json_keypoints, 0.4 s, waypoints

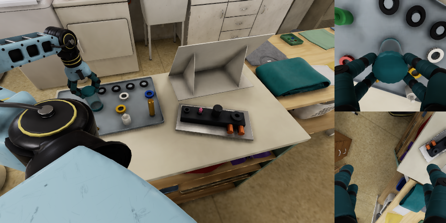R 540 -179 488, 0 0 -100, 0 100 0, 112, tips 19 -66 131, 19 66 131, -19 66 131, -19 -66 131. L 201 637 118, 0 0 -100, 99 -12 0, 41, tips 19 28 130, 19 -29 131, -19 -29 131, -19 28 131. Base. Head 46 52. Camera 104 56 598, 43 44 -79, 72 -69 0
{"right": {"points": [540.3, -179.1, 608.2, 540.1, -245.0, 488.2, 540.2, -113.3, 488.1], "thumb": [18.6, -65.8, 131.2], "index": [18.6, 65.7, 131.2], "middle": [-18.6, 65.7, 131.2], "ring": [-18.6, -65.7, 131.2]}, "left": {"points": [201.8, 637.2, 238.2, 231.3, 633.6, 118.1, 171.1, 640.7, 118.3], "thumb": [19.1, 27.9, 130.1], "index": [18.6, -28.9, 130.9], "middle": [-18.6, -29.3, 131.0], "ring": [-18.6, 28.5, 130.6]}, "base": [0.0, 0.0, 0.000], "head": [0.806, 0.907]}

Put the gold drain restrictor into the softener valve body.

{"right": {"points": [540.8, -178.4, 608.0, 540.6, -244.3, 488.1, 540.6, -112.6, 488.0]}, "left": {"points": [202.1, 637.6, 237.6, 238.9, 633.3, 117.4, 164.2, 642.1, 117.7], "thumb": [19.3, 36.7, 130.2], "index": [18.6, -37.7, 130.9], "middle": [-18.6, -37.1, 131.1], "ring": [-18.6, 37.3, 130.7]}, "base": [0.1, -0.1, 0.000], "head": [0.804, 0.907]}
